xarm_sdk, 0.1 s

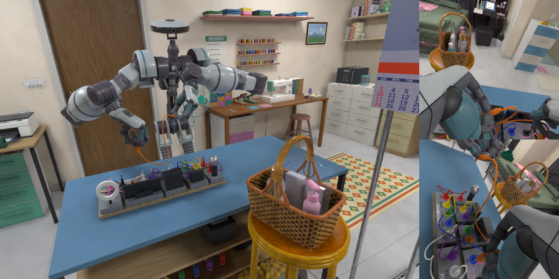R 677 -393 216, -2 -5 -100, 67 74 -5, 0, tips 24 46 133, 28 67 136, 8 55 84. L 669 -207 306, 3 -67 -74, -96 -24 18, 0, tips 24 -45 133, 27 -70 136, 9 -56 79. Base. Camera 1637 -511 576, -84 40 -35, 45 89 -4
right.set_servo_cartesian([677.5, -393.2, 215.8, -176.9, 1.0, 137.8])
right.set_gripper_position(0)
right.move_thumb(24.2, 46.4, 133.3)
right.move_index(27.8, 67.0, 135.7)
right.move_middle(8.5, 55.0, 84.4)
left.set_servo_cartesian([668.6, -206.5, 305.5, 166.5, -40.4, -67.3])
left.set_gripper_position(0)
left.move_thumb(24.4, -45.4, 132.9)
left.move_index(27.1, -69.7, 135.6)
left.move_middle(8.9, -55.9, 78.8)
base.move(0.0, 0.0, 0.0)

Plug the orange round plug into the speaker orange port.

right.set_servo_cartesian([665.7, -412.7, 169.6, -178.9, 2.9, 146.2])
right.set_gripper_position(2)
right.move_thumb(24.3, 49.6, 131.4)
right.move_index(28.5, 62.5, 133.1)
right.move_middle(8.5, 55.0, 84.6)
left.set_servo_cartesian([635.1, -242.7, 263.2, 163.7, -44.8, -62.2])
left.set_gripper_position(3)
left.move_thumb(25.3, -51.1, 130.6)
left.move_index(28.3, -63.2, 132.1)
left.move_middle(8.9, -55.9, 78.3)
base.move(0.1, 0.1, 0.0)
